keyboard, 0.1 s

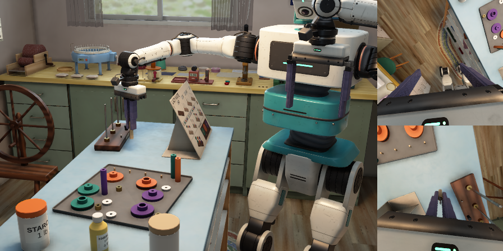R -219 553 1624, 0 100 0, -78 0 63, 12. L 330 318 1093, 0 100 0, -81 0 59, 128. Base. Camera 1419, 0 32 95, 100 -1 0

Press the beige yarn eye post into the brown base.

R> a10 f1 w16 q4 x12
